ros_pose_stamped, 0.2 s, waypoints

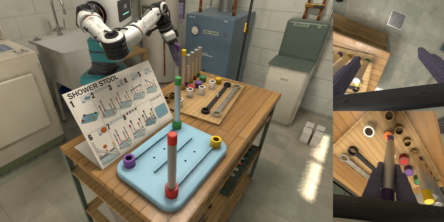R 447 -167 226, 32 13 -94, -38 93 1, 24. L 420 308 340, 0 0 -100, 0 100 0, 128. Base. Camera 552 -1199 618, -13 82 -55, 99 15 0
right_pose: {position: {x: 0.4471, y: -0.1675, z: 0.2259}, orientation: {x: -0.189, y: 0.966, z: 0.036, w: 0.170}}
right_gripper: {position: 0.0241}
left_pose: {position: {x: 0.4203, y: 0.3077, z: 0.3403}, orientation: {x: -0.001, y: 1.000, z: -0.001, w: 0.000}}
left_gripper: {position: 0.1280}
base: {forward: 0.0000, left: 0.0000, turn_left: 0.000}

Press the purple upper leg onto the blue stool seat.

right_pose: {position: {x: 0.4460, y: -0.2192, z: 0.2389}, orientation: {x: -0.189, y: 0.967, z: 0.034, w: 0.169}}
right_gripper: {position: 0.0003}
left_pose: {position: {x: 0.4202, y: 0.3078, z: 0.3404}, orientation: {x: -0.001, y: 1.000, z: 0.000, w: 0.000}}
